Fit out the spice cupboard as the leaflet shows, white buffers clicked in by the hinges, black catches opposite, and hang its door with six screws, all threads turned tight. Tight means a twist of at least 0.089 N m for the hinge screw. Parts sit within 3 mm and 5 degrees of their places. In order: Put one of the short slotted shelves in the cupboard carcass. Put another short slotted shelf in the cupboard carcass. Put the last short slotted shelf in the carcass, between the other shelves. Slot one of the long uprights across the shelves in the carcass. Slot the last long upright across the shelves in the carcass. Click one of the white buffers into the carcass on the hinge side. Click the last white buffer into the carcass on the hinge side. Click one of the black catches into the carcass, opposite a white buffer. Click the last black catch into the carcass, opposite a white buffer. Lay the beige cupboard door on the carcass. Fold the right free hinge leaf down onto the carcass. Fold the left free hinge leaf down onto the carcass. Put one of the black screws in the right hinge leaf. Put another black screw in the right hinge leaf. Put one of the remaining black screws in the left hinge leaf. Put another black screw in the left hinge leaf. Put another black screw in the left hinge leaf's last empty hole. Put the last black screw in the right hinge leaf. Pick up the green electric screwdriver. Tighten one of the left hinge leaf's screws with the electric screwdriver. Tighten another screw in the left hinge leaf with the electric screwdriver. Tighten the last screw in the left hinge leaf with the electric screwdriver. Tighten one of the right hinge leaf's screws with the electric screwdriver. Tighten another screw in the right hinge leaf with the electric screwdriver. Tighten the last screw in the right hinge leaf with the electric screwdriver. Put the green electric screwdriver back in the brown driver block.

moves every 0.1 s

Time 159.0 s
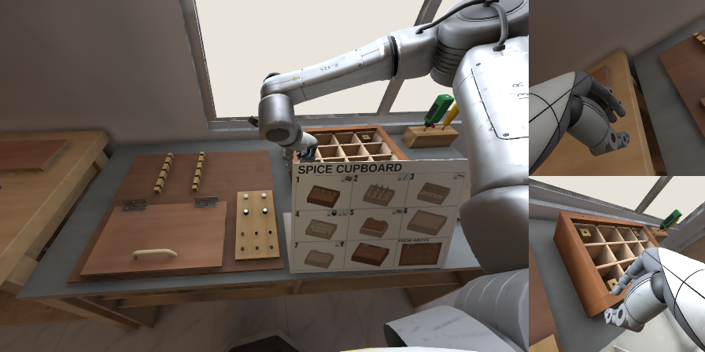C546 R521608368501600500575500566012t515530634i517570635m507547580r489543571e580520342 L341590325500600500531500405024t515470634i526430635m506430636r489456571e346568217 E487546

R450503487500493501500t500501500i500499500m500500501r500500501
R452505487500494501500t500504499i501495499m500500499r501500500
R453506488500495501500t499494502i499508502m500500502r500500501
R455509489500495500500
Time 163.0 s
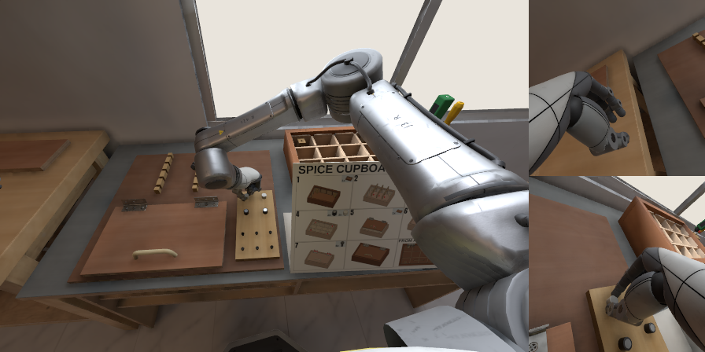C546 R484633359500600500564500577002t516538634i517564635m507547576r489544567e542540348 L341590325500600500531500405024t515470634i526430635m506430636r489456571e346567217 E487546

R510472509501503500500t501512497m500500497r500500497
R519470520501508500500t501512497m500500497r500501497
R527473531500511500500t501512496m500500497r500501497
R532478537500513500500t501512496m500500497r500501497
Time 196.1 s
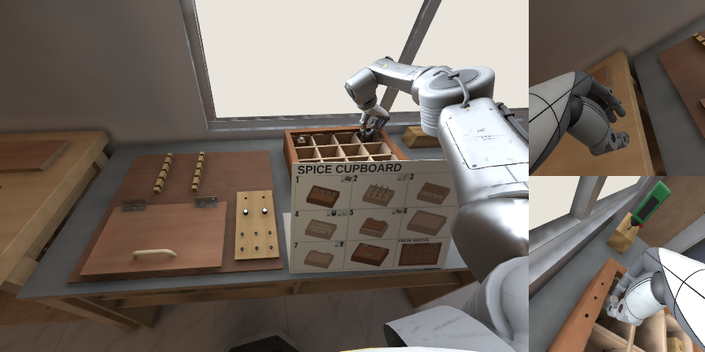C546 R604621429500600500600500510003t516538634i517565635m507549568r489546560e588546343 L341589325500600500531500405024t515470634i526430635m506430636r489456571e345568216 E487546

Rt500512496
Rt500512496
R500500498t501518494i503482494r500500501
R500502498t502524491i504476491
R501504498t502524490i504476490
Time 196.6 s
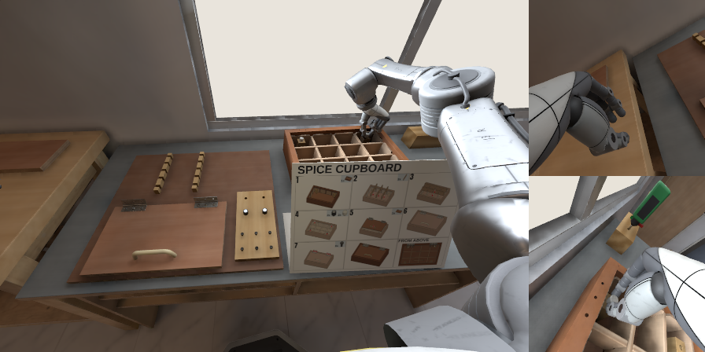C546 R604622429500600500600500510002t517539634i517565636m507549568r489546561e589546343 L341589325500600500531500405024t515470634i526430635m506430636r489456571e345568216 E487546

R500505499t502524491
R500506499t502524491r500500499
R500509499t502524491
R500511499t502524490
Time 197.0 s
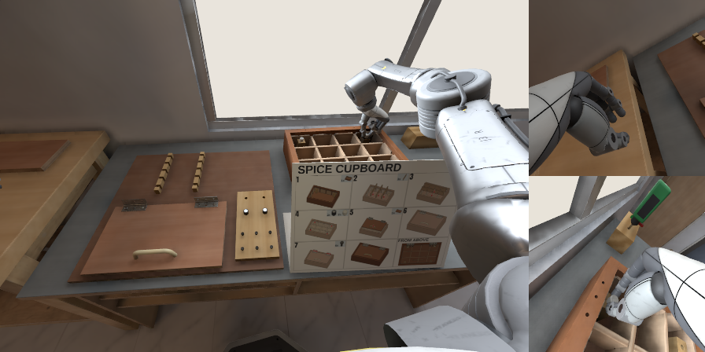C546 R604622430500600501600500510002t517539634i517564635m507549568r489546560e588547344 L341590325500600500531500405024t515470634i526430635m506430636r489456571e346568217 E487546

R500512499t502524490
R500513499t502524490
Rt502524491
R500511499t502524491
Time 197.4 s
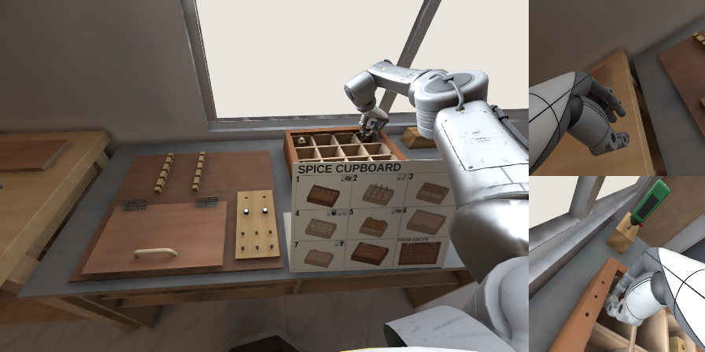C546 R604622430501600501600499510002t517538634i517564635m507549568r489546560e588547344 L341590326500600500531500405024t515470634i526430635m506430636r489456571e346568218 E487546

R500507499t502524491
R500502499t502524491
R500498499t502524491
R500496499t502524491
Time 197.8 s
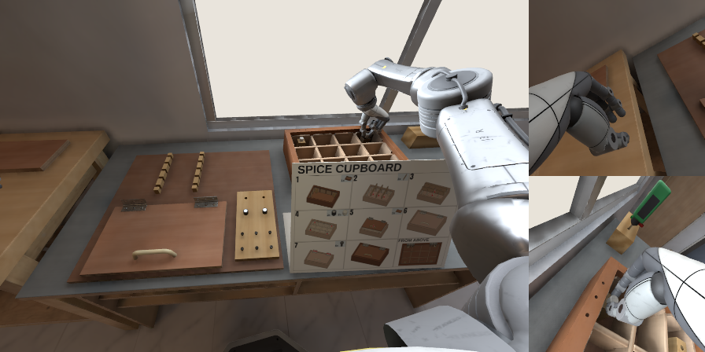C546 R604622429500600500600500510002t517538634i517564635m507549568r489546560e588546343 L341589325500600500531500405024t515470634i526430635m506430636r489456571e345568217 E487546

Rt503524491
Rt502524490
Rt502524490
Rt503524490
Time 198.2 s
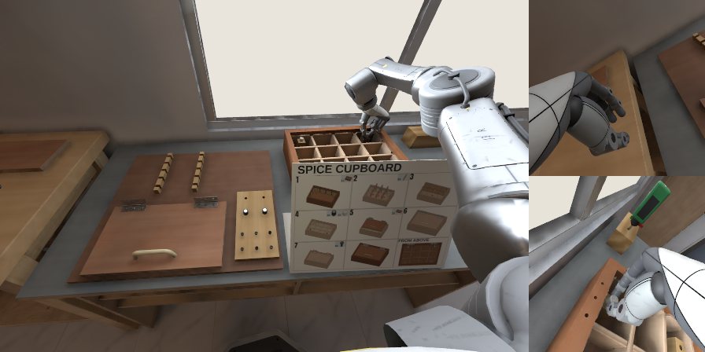C546 R604621429500600500600500510002t517539634i517564635m507549568r489546560e589546343 L341589325500600500531500405024t515470634i526430635m506430636r489456571e345567217 E487546

Rt501512496i502488496
Rt500499500i500499500
Ri500501500
Rt500499500
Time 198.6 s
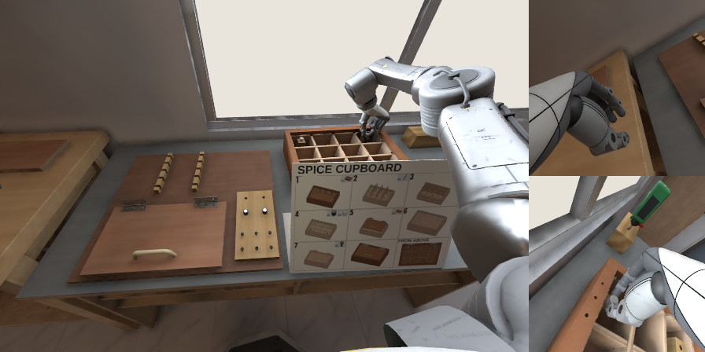C546 R604621429500600500600500510005t516537634i517566636m507549568r489546560e589546343 L341589325500600500531500405024t515470634i526430635m506430636r489456571e345567216 E487546

hold
Rt500499500i500500499
Rt500497500i500502500
Ri500502500
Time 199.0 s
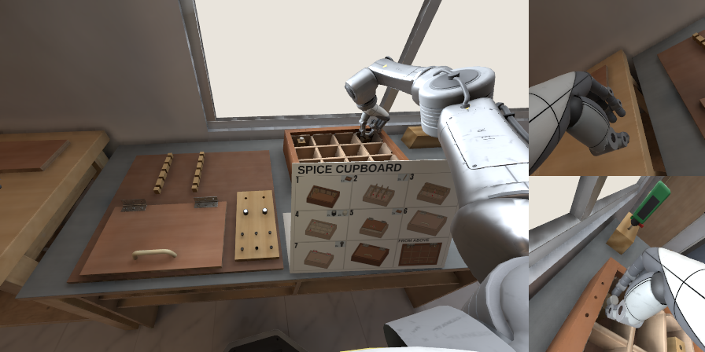C546 R604621429500600500600500510007t516535634i517568635m507549568r489546560e589546343 L341589325500600500531500405024t515470634i526430635m506430636r489456571e345568216 E487546

hold
Rt500498500m500500502r500499504
R501497499m500498507r500497507
R501493498i499500500m500499505r500497507
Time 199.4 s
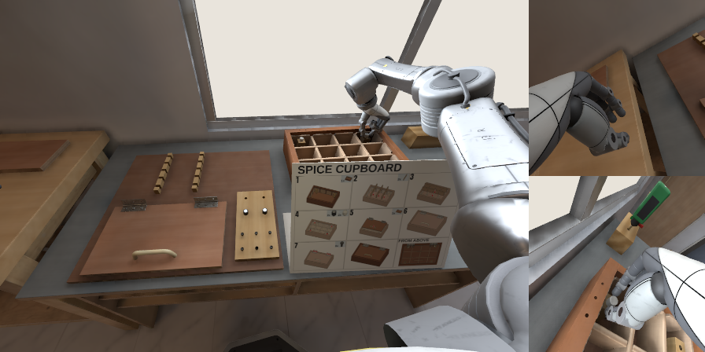C546 R604621429500600500600500510009t516533634i517569635m507547572r489544565e589546343 L341589325500600500531500405024t515470634i526430635m506430636r489456571e345568216 E487546

R501491498m500499508r500499506
R502491498r500500505
R502493499m500500506
Rm500500502
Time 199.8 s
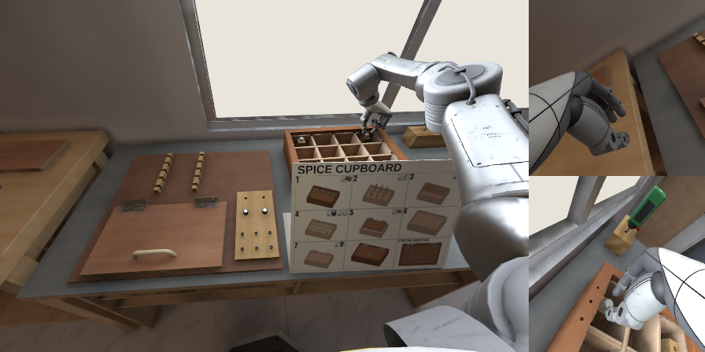C546 R604618429500600500600500510009t516533634i516569636m507547579r489544571e589544342 L341589325500600500531500405024t515470634i526430635m506430636r489456571e345568217 E487546

Rm500500502
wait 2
Rt500503500i500496500
Rt501504500i501495500
Rt501504500i501495500
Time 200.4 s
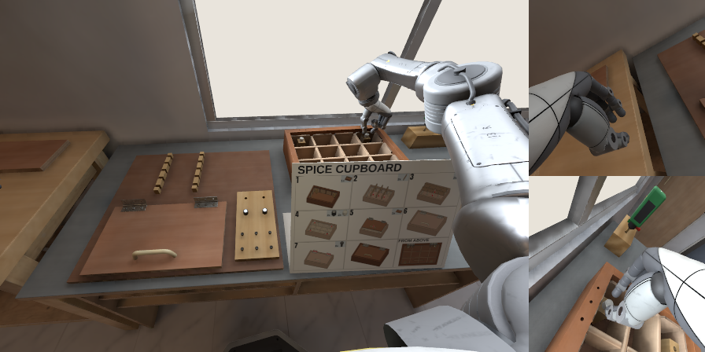C546 R604618429500600500600500510006t516535634i517566636m507547580r489544571e589544342 L341589325500600500531500405024t515470634i526430635m506430636r489456571e345568216 E487546

Rt501504500i501494500
Rt500503500i500495500
Rt500503500i500495500
Rt501504500i501494500
